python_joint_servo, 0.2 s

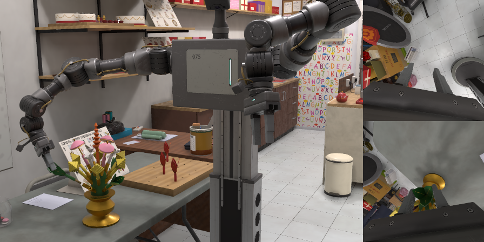R joints 79 70 -120 59 -54 44 115, 389 -612 246, 0 48 -88, -51 -76 -41, 42. L joints 125 39 -126 117 -72 0 -57, 534 342 498, 29 17 -94, -57 -76 -31, 51. Torso joints 933. Base. Camera 1615 702 769, -85 -48 -19, -49 87 -2
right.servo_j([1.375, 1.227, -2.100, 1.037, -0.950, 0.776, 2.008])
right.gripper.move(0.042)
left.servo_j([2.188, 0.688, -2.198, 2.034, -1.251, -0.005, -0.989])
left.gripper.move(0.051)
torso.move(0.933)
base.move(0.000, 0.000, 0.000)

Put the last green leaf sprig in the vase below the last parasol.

right.servo_j([1.375, 1.230, -2.097, 1.046, -0.949, 0.771, 2.010])
right.gripper.move(0.032)
left.servo_j([2.188, 0.688, -2.198, 2.033, -1.251, -0.005, -0.990])
